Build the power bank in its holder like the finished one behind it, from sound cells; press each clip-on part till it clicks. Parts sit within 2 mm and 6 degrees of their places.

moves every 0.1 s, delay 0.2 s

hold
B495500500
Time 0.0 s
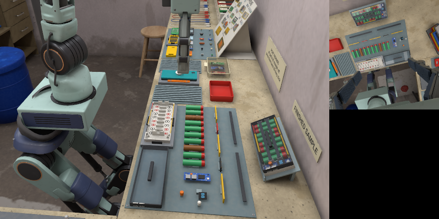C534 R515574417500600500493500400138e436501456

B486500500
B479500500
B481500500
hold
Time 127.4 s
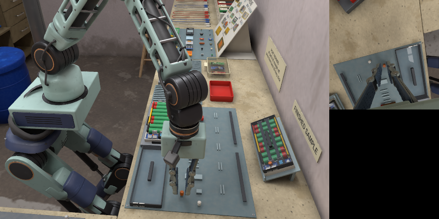C534 R514642375500600499400500509018e472524436

R500503500
R500507500
R500508500
R500507500
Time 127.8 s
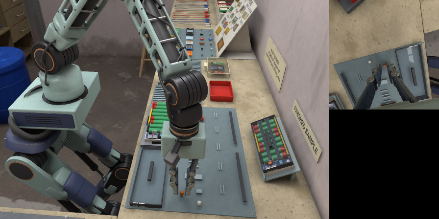C534 R514644375500600499400500509018e472524435

hold
R501502500
hold
R500501500
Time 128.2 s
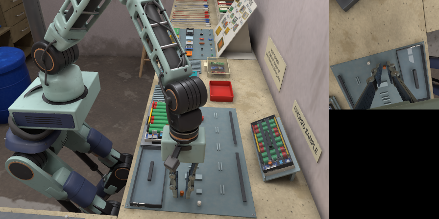C534 R514646375500600499400500509018e473525435

hold
hold
hold
R500500500500500500482
hold
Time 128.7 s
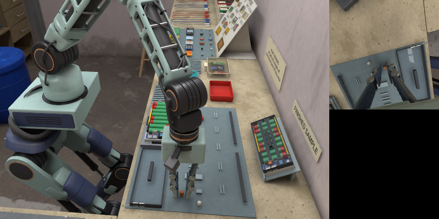C534 R514646375500600499400500509018e473525435

hold
hold
hold
hold
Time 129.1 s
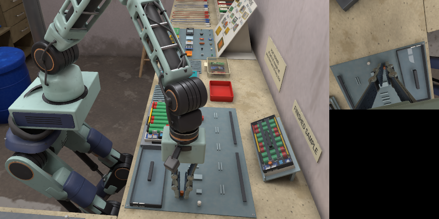C534 R514646375500600499400500509009e473525435

R500497500
R500493500
R500488501
R499483503
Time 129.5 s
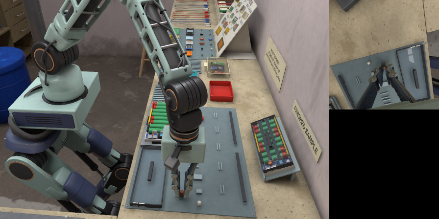C534 R514644376500600499400500509008e472524435

R497483508
R494487514
R491492523
R489496532
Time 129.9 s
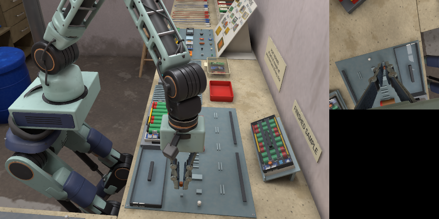C534 R512638379500600499400501509008e469520439

R486499541
R483500546
R482500548
R482500550
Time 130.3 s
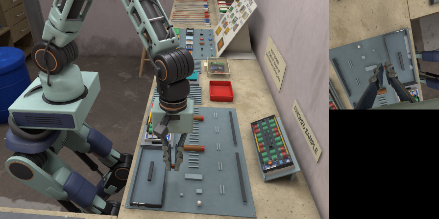C534 R505637398501600499400501509008e460512449

R482500550
R482500548
R484501543
R487502536
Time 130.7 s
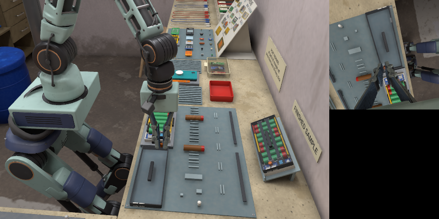C534 R497637420501600498400501509008e448506457

R490502528
R493502519
R496503511
hold
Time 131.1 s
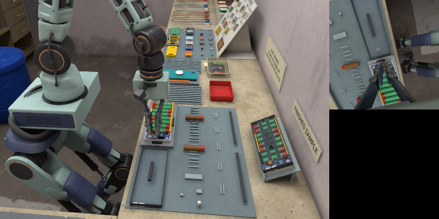C534 R493638430500600499400500509008e441503460

R501501501
hold
R500500500
hold
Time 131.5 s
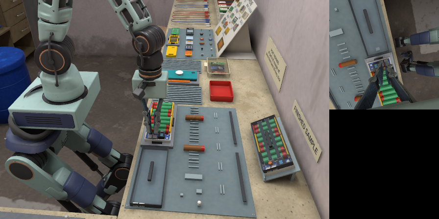C534 R493638431500600499400500509008e441503461

hold
hold
R500503500500499500500
R500506499
R500507499
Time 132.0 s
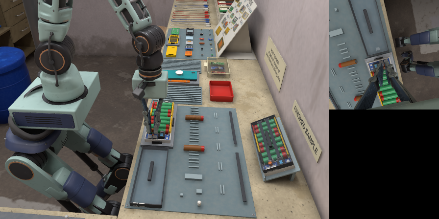C534 R492639431500600499400500508008e441503461

R500507500
R500505501
R500503500
R500502500
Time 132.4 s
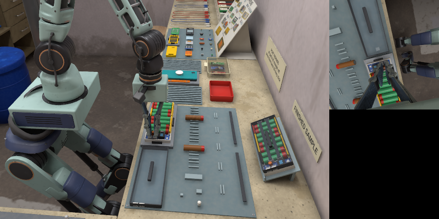C534 R493642431500600499400500508008e444504461

hold
hold
R500505500
R500508500
R500508500
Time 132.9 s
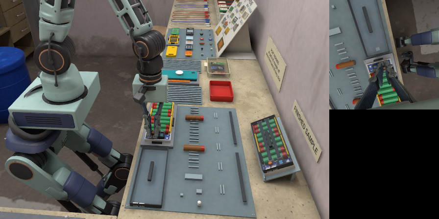C534 R492642431500600499400500508008e444504460

hold
R500505500
R500502500
hold
R500502500
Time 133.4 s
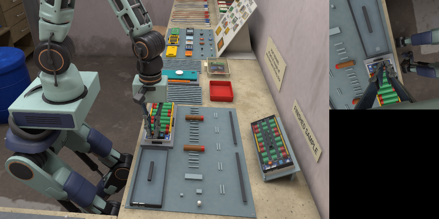C534 R492642431500600499400500508008e444504460

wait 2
R500502500500500500510
R500502500500500500505
R500501500
hold
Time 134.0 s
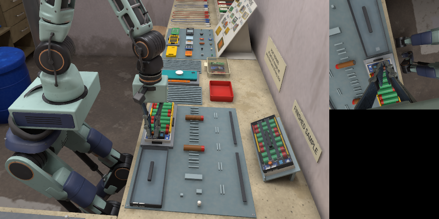C534 R493642431500600499400500508016e444504460

R500498500
R500493500
R501487498500498500500
R503482495500496500500
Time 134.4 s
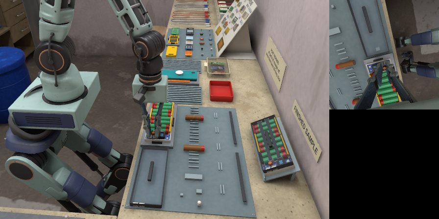C534 R492641431500600499400500508014e443504460

R506482488500492500500
R510486479500485500500
R516492470500479501500
R521497461500473501500
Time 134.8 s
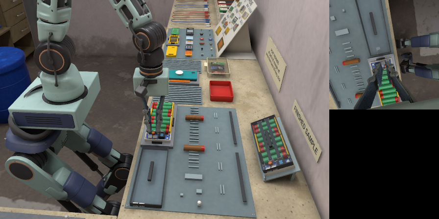C534 R495633426501600499400501494014e440503459

R524500455500468500500
R525500451499465500500
R525500450499464500500
R526500449500463500500
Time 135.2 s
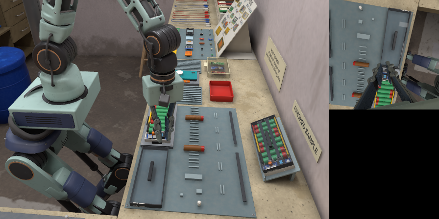C534 R506632407500600500413500450014e453508452

R526502449500463500500
R525505452499464499500
R524510454499466499500
R521515459500471499500
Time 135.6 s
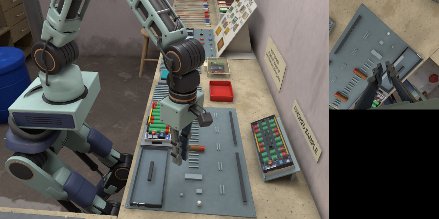C534 R517633385500600500453500412014e464517438

R516517469500478499500
R511515479499484499500
R507512487498490499500
R504507494499495500500
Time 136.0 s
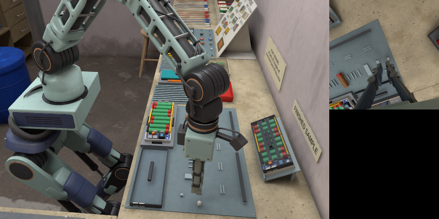C534 R525640371500600501487501401014e471528425

R502503499
R500502500
hold
hold
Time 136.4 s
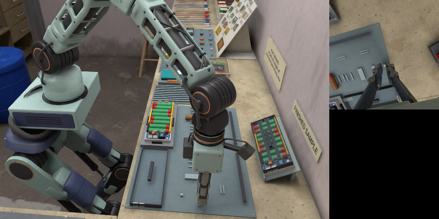C534 R526642369500600500491500400014e472530424

hold
R500500500500500500504
hold
hold
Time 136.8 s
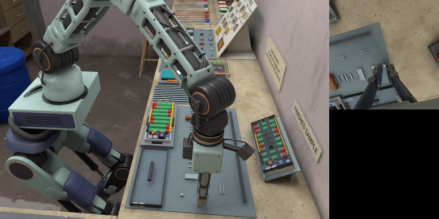C534 R526642369500600500491500400015e472530424

hold
R500502500
R501505500500500499500
R501508500
R501508500
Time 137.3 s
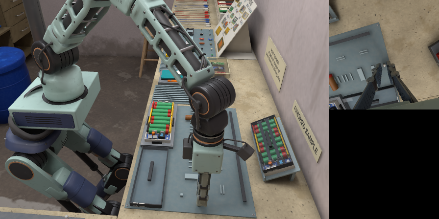C534 R526643369500600500491500400018e472530424

R500506500
R500503500501500500500
R500502500
R500501500500500500500
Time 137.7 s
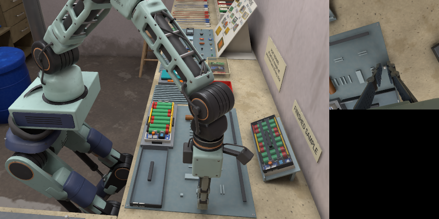C534 R526646369501600500491500400018e473531423

hold
hold
hold
R500500500500500500482
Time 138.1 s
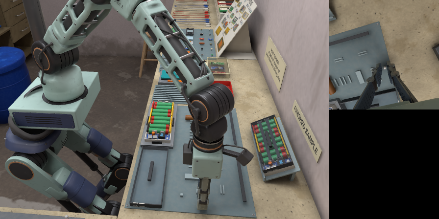C534 R526646369501600500491501400018e473531423

hold
hold
hold
hold
